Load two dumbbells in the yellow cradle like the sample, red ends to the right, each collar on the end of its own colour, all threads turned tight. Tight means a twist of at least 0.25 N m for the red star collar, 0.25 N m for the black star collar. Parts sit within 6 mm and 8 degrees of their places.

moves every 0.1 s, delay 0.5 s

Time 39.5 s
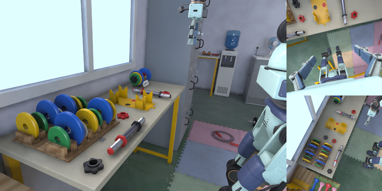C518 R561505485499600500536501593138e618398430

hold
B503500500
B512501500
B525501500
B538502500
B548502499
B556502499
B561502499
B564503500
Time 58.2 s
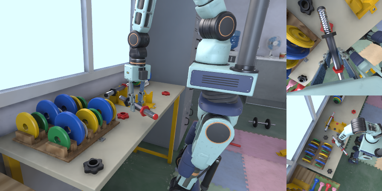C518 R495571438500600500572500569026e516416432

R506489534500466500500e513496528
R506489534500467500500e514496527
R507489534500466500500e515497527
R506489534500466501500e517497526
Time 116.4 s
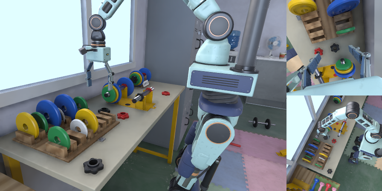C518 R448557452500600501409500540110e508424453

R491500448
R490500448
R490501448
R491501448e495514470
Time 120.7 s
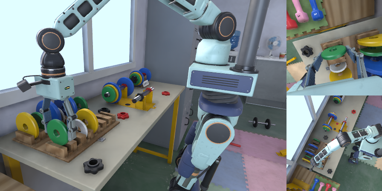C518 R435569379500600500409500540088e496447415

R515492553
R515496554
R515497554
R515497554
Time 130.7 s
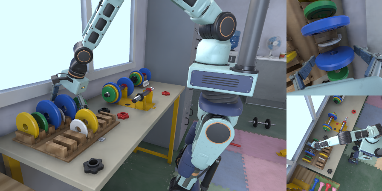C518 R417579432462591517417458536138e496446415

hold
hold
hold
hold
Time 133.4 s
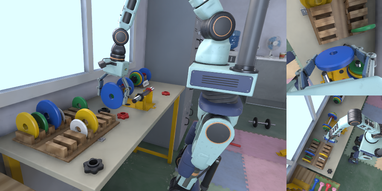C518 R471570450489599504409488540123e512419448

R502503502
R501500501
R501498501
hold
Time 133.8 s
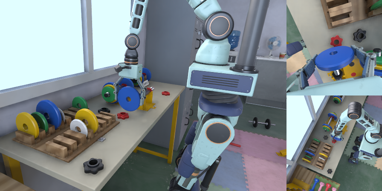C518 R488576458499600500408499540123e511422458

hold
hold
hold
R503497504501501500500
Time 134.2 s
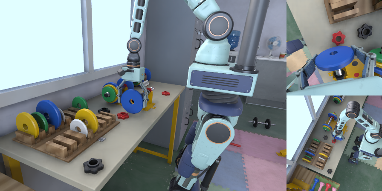C518 R489579459500600500408500540123e509423459

R506498509
R509498516
R511497523
R513496527500500499500
R513496528
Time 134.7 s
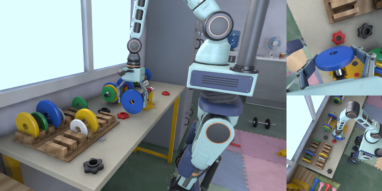C518 R489579460500600500408500540123e509423458

R510496522
R507497515
R504497507
R501500502501500500515
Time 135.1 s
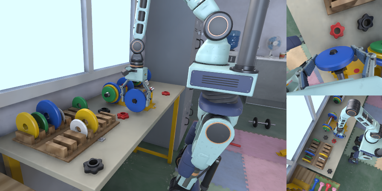C518 R494579469500600500409500540123e511423465

R501500500
hold
hold
hold
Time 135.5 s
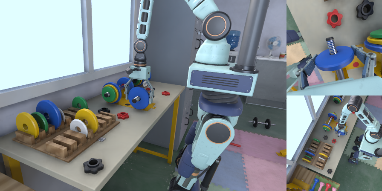C518 R497579476501600501408500540123e514424471

hold
R500493499
R499484498
R498470497e524477493
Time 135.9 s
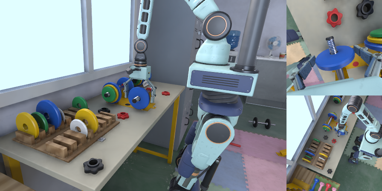C518 R497579476501600501409500541138e513423470

R495461494500500501500e532471489
R483464485500500502500e525476481
R471474474501500504500e511486473
R460486467502500505500e498495469
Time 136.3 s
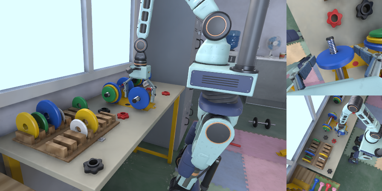C518 R497576476501600501409500541138e516421470

R457493465503500506500e490501469
R457496464503500506500e487504468
R456496464502500507500e487505467
R457497464502500507500e488507466
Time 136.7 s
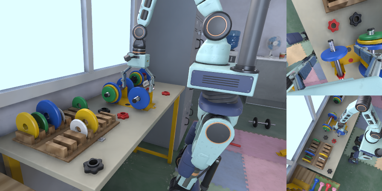C518 R490562469497600502409496541138e525411461

R457497464503500507500e489509466
R456496464503500507500e490510466
R456496464503500507500e491512466
R456497464502499507500e491513466
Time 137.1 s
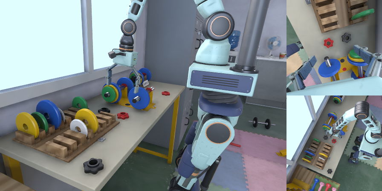C518 R471559454488599506410487540138e520412447

R457497464502499507500e492515467
R456496464503500507500e492516467
R457496464503500507500e492518468
R457496464503500507500
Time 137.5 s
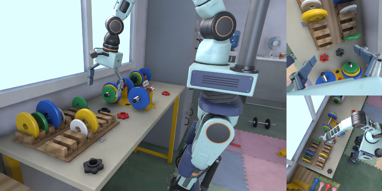C518 R452558438479597511411477540138e515417433

R458498465503500507500
R463505469502500506500
R472513477501500505500
R482515488
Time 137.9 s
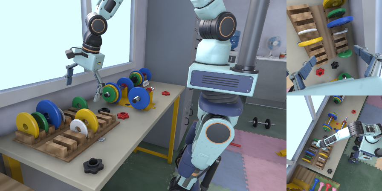C518 R433556422470594514414467539138e511424419

R492513498500499502500
R498508502
R499505501
hold
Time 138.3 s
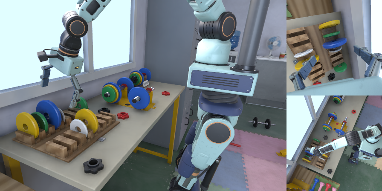C518 R417558409463591517417459538138e507435408

hold
hold
hold
hold
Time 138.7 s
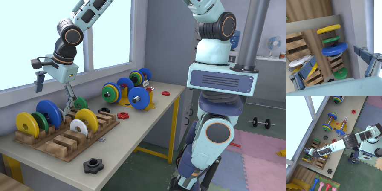C518 R415562408462591517417458537138e505439407

R499504501
R496510503
R492519504
R489525505
R488529506
R488527506
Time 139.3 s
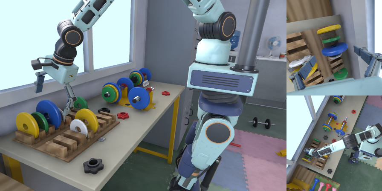C518 R415563409461591517417458537138e504439407

R492520505
R495512503
R498505500
hold
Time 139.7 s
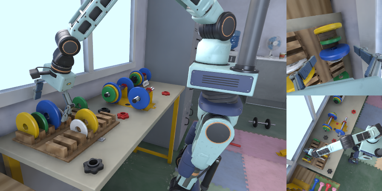C518 R411573411462591517417458537138e499448407

hold
R500500500501500500473
hold
hold
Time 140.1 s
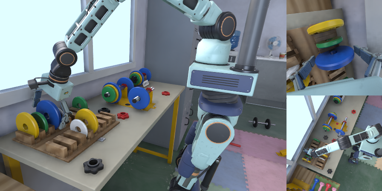C518 R408579412462591517417458537138e496453408

hold
hold
hold
hold
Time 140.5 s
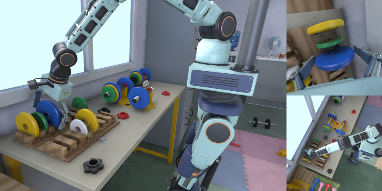C518 R408579412462591518417458537129e496454407

hold
R501498500
R503496499
R505490499
R508482497
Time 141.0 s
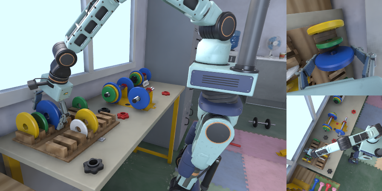C518 R408579412461590518417457537123e496454407

R510468495
R509454497
R512444504499500500500
R516446514499500499500
R522458527499500498500
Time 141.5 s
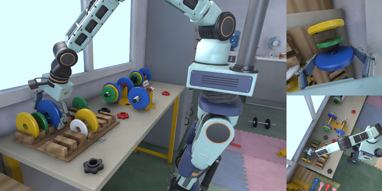C518 R410577411462591518417458537123e498451407

R530474536498500496500
R535486540498500496500
R536491542498500496500
R537494541499500496500
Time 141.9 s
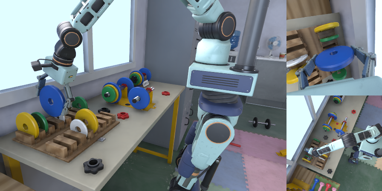C518 R416558413462591517417459537123e506435411

R536494541499501496500
R537495541498501496500
R538495542498500496500
R537495542498500496500
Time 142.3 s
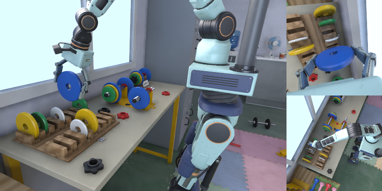C518 R430552430467593514414464537123e512422424

R537495541499500496500
R536495540499500496500
R537496541499500495500
R537496541498501496500
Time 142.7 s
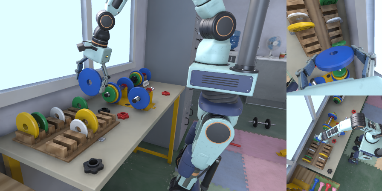C518 R446552448472595512413470538123e517414437

R537496541498501496500
R537495541499500496500
R538495541499500496500
R537495540498500496500e521498524
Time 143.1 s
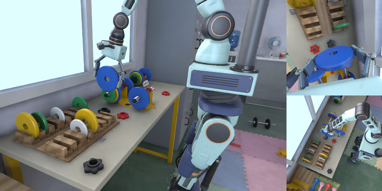C518 R461551466478597510411476539123e524410452

R537495541498500496500
R537496542499501496500
R537496541499501496500
R536495541499500496500
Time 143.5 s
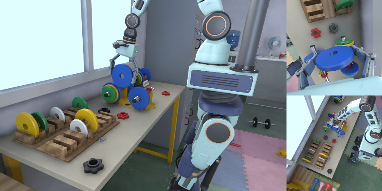C518 R477551484483598508410482539123e533407465

R536495541499500496500
R537496541499500496500
R537498541499500496500
R536505538499500496500
